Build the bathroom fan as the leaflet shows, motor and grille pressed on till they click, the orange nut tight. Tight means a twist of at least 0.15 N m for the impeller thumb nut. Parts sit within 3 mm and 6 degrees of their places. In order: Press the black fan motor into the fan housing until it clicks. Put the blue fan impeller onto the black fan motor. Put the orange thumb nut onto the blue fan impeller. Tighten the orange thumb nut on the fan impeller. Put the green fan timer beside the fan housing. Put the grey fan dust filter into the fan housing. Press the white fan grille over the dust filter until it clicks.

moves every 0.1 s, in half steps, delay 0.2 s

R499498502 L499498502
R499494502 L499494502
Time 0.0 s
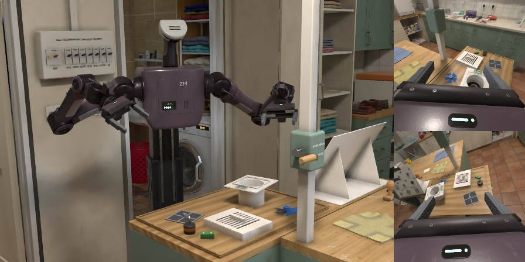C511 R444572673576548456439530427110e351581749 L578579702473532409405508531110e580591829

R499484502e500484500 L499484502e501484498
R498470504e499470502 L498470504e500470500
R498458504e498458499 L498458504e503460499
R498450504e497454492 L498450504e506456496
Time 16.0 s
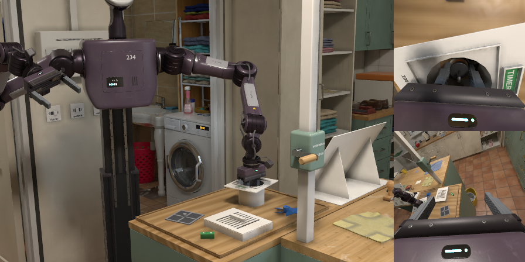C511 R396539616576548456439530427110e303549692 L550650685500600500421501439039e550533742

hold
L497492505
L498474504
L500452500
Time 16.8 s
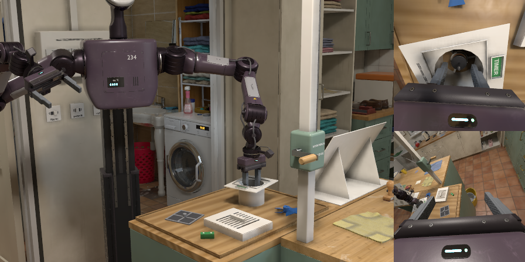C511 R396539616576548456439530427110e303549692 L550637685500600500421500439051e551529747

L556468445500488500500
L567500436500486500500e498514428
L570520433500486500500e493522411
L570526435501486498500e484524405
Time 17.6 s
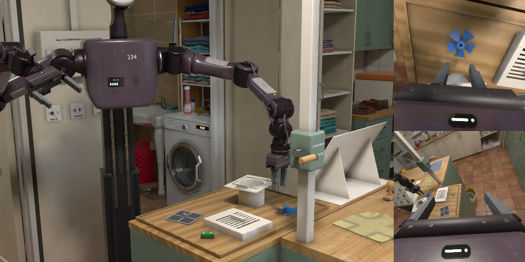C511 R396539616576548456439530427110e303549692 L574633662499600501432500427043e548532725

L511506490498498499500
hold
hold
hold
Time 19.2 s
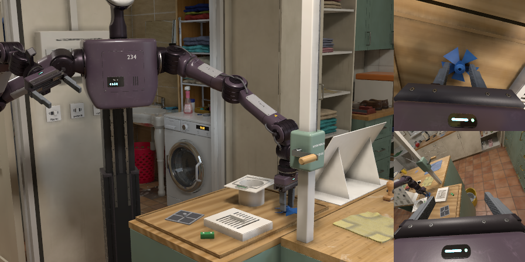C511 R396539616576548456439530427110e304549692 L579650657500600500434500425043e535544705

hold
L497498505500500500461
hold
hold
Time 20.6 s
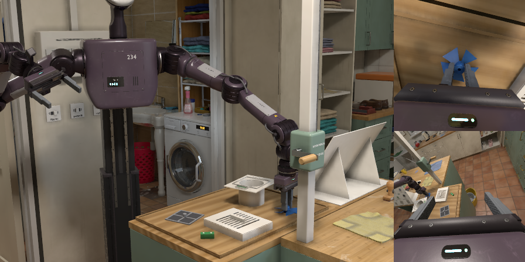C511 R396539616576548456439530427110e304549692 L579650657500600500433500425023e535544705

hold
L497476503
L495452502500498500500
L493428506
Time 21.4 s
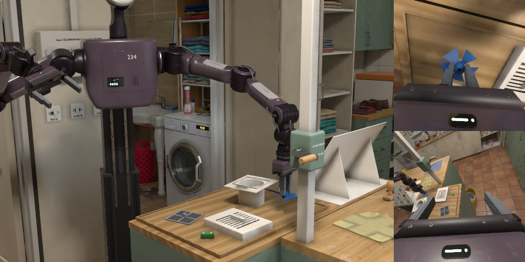C511 R396539616576548456439530427110e304549692 L577634658501600500434500425023e544536717

L434470562
L430488567
L429498568
L435500560
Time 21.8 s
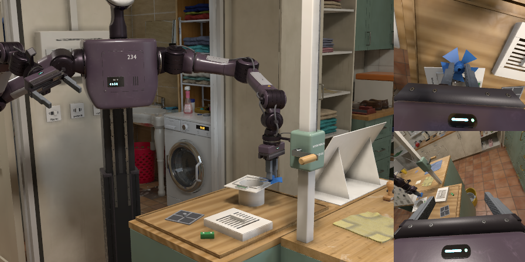C511 R396539616576548456439530427110e304549692 L565624670501600500434500425023e550529735

L445502552
L458502538
L470502526
L484500515
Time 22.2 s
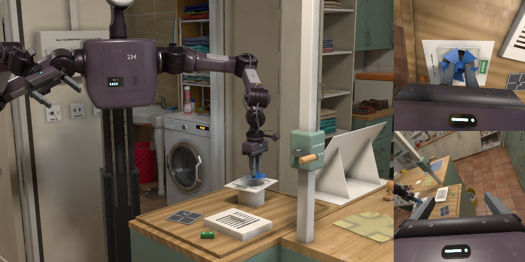C511 R396539616576548456439530427110e303549692 L552624683500600500434500425023e551525749

hold
hold
hold
hold
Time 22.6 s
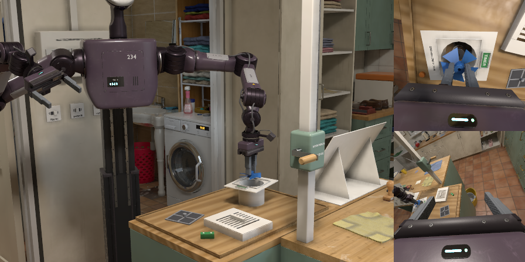C511 R396539616576548456439530427110e303549692 L550625685500600500434500425023e551524752

hold
hold
L500500500
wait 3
L504514502
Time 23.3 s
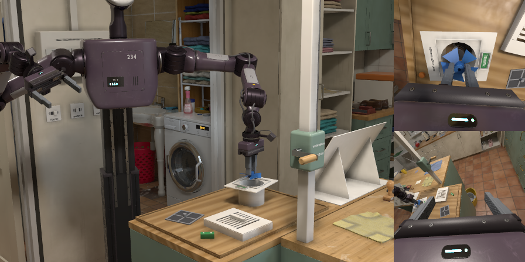C511 R396539616576548456439530427110e303549692 L550625685500600500434500425023e551524751

L505532503
L504538502
L501536503
L499528502
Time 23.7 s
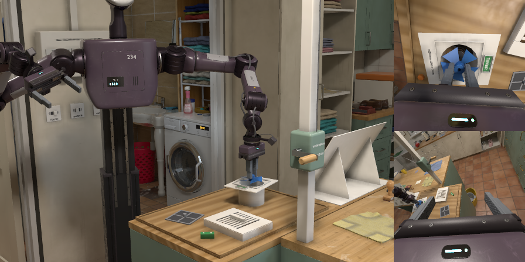C511 R396539616576548456439530427110e303549692 L551629685500600500434500425023e551526750

L498524504
L497524501
L497536503
L497548503500502500500
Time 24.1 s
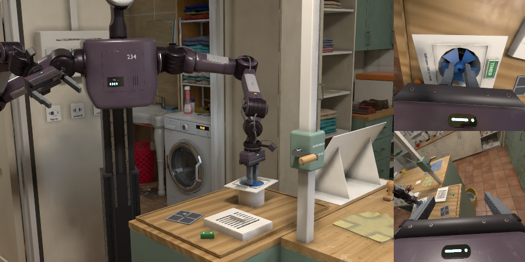C511 R396539616576548456439530427110e303549692 L551634685500600500434500425023e551528749

L497558503
L496560505
L508506497500500500500
hold
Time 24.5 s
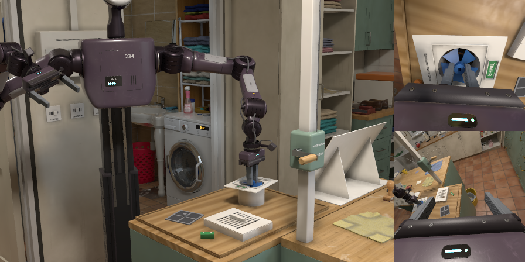C511 R394539617576547456439530427110e303548692 L551635684502600499434501425023e551528747

hold
L503506497498500499500
hold
L504504500
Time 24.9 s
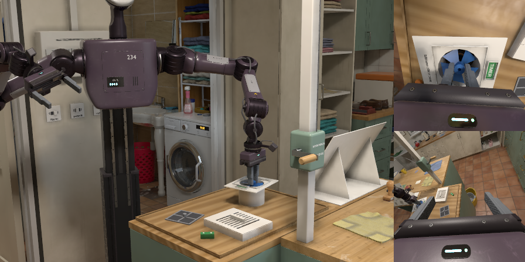C511 R396539616576548456439530427110e303548691 L552634684501600501434501425023e551528748

hold
L502500501
hold
L502494501
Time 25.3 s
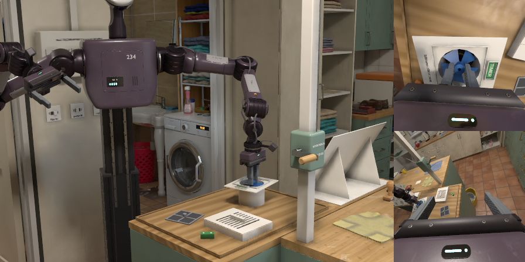C511 R396539616576548456439530427110e303548692 L552634684501600500434501425023e551528748

L502476501
L501456503
L498454504
L497464503
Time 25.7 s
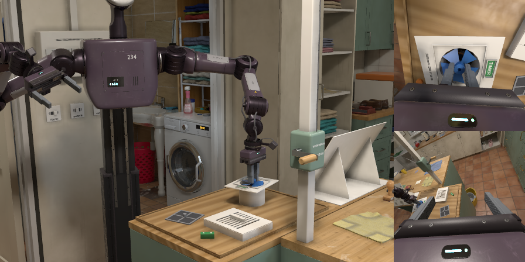C511 R396539616576548456439530427110e303549692 L552631684501600500434500425023e551527749

L497480501
hold
hold
hold
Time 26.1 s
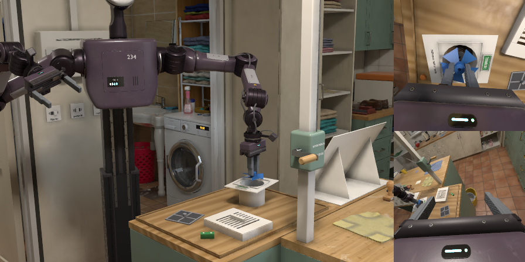C511 R396539616576548456439530427110e303549692 L552625684501600500434501425023e551525751

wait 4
L498498504
hold
hold
L499502502
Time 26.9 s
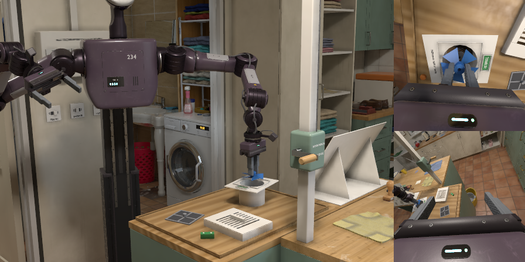C511 R396539616576548456439530427110e303549692 L552625684501600500434501425023e551525752

L497516503
L493530506501500503500
L496536505
L497534503
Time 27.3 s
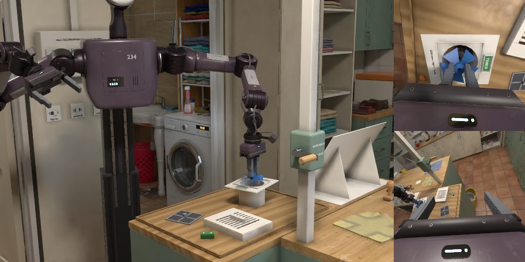C511 R396539616576548456439530427110e303549692 L551628685501600500434500425023e551525751

L499528502
L499524502
L497524503
L497536503
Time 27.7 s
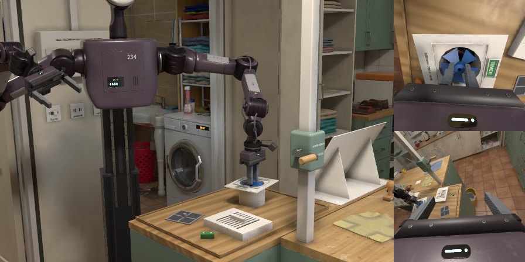C511 R396539616576548456439530427110e303549692 L551634685500600500434500425023e551528749

L498548504
L498558504
L498560504
L511508496502500501500
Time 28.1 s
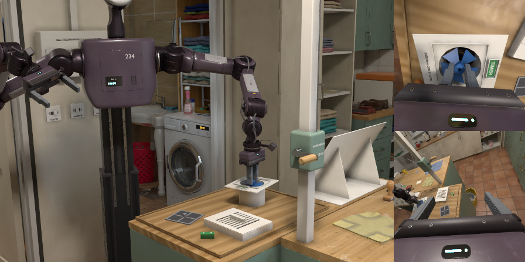C511 R394539617576547456439530427110e303548692 L551634685502600499434500425023e550528748

hold
L507508494
hold
hold
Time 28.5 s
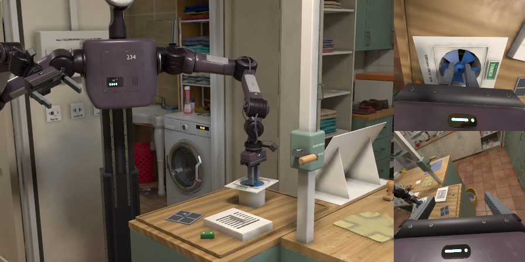C511 R396539616576548456439530427110e303548692 L552634684500600501434501425023e550529748

L503506499496500498500
L502504501
L502502501
L502500501
